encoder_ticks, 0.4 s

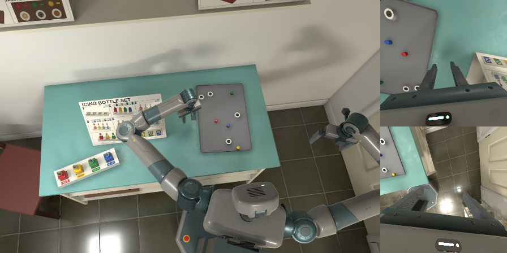R joints 115 58 -86 116 -66 107 -118, 481 -319 320, 0 0 -100, 0 -100 0, 128. L joints 67 62 -59 117 -94 104 93, 515 365 105, -2 -1 -100, -66 75 0, 44. Torso joints 646. Base. Camera -121 212 1659, 36 8 -93, 27 -96 2
3356,2709,1073,3366,1293,3262,702,128,2807,2750,1378,3378,975,3233,3109,44,646,0,0,2048

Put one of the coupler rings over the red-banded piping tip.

3356,2710,1074,3366,1293,3261,702,128,2879,2598,1297,3119,904,3203,3501,44,647,0,0,2048
